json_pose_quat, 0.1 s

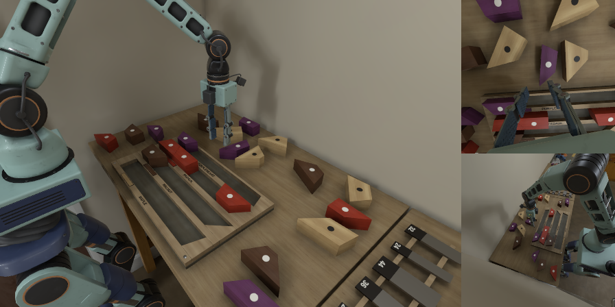R 504 -84 87, -3 1 -100, 19 -98 -1, 50. Base. Camera 75 -695 537, 50 65 -57, 78 -62 -3
{"arm": {"position": [0.504, -0.084, 0.087], "rotation": [0.005, -0.995, -0.095, 0.013], "gripper": 0.050}, "base": [0.000, 0.000, 0.000]}

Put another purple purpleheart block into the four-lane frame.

{"arm": {"position": [0.539, -0.104, 0.081], "rotation": [0.004, -1.000, 0.027, 0.008]}}
